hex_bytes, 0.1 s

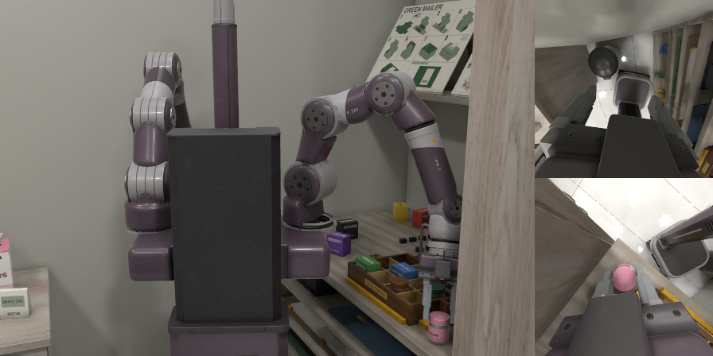R 351 546 1096, -12 94 -31, -94 -1 33, 42. L -260 472 1695, 0 100 0, 100 0 2, 94. Base. Camera 605, 0 22 97, 100 1 0

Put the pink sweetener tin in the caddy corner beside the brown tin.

8128077A680080080097F800800800800800800000800800800
